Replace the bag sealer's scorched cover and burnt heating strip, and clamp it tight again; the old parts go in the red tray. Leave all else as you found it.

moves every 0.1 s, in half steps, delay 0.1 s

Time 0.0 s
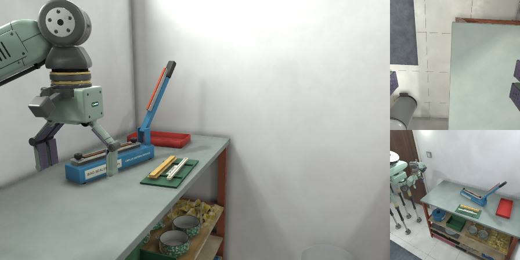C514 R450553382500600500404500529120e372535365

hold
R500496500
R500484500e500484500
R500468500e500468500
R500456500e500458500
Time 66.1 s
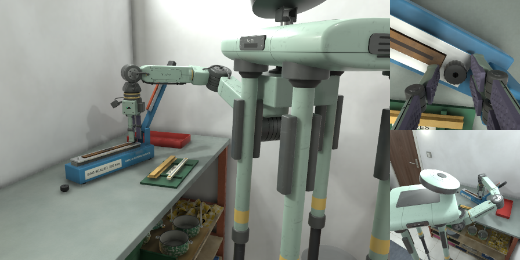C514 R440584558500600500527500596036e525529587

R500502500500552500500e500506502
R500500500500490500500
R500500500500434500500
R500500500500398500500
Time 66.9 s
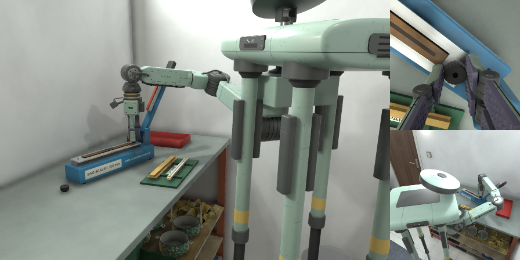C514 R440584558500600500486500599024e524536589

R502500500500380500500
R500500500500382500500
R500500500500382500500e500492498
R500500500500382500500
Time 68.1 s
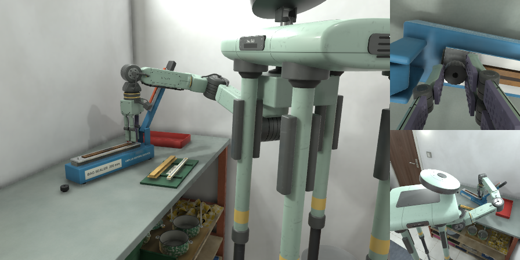C514 R440584558500600500466500406024e523539590

R500494500502496500500
hold
R500494502500502500512
R501498502500516500500
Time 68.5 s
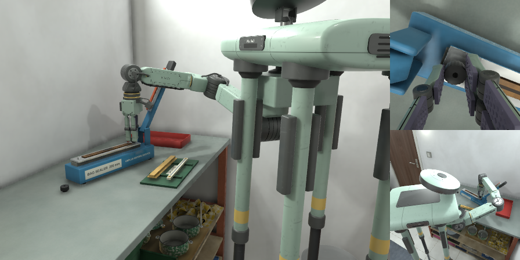C514 R440584558500600500476500403024e523539590

R502500500502536500500
R502500500502572500500
R502500500500602500500
R500500500500616500500
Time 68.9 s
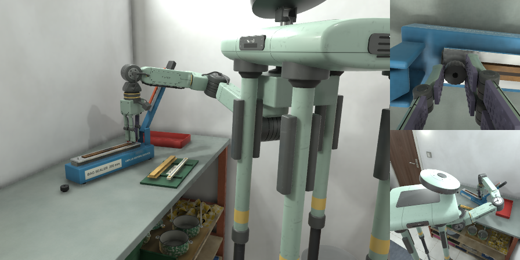C514 R440584558500600500440500420025e524537590

R500500500500618500500
R500500500500616500500
R502500500500620500500
R500500500500620500500e505480495
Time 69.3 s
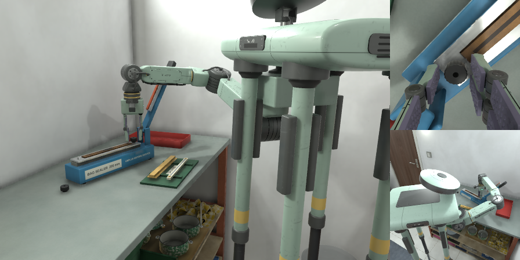C514 R440584558500600500400500495036e525531588

R500500500500618500500e502496499
R498500500500620502500
R498500500500616502500e500506502
R500500500500616500500
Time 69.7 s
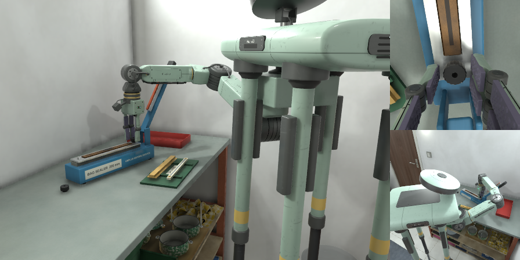C514 R440584558500600501434499575036e525528587

R500502500498620500500e500504502
R500500500500618500500e500506502
R500500500500618500500
R498500500500618500500e500500500
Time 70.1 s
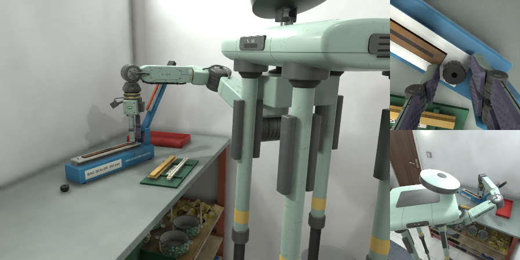C514 R440584558500600500516500599036e525529588

R500498500500608500481e500504502
R500500500500554500500
R500500500500490500500
R500500500500434500500
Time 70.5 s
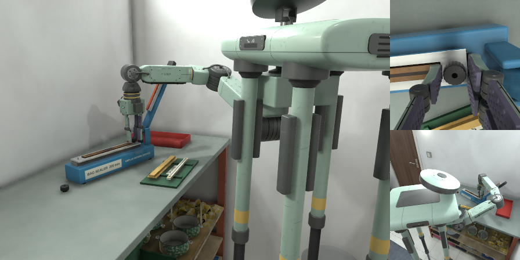C514 R440584558500600500566500575026e525529587

R502500500500398500500
R502500500500384500500
R502500500500380500500
R502500500500382500490
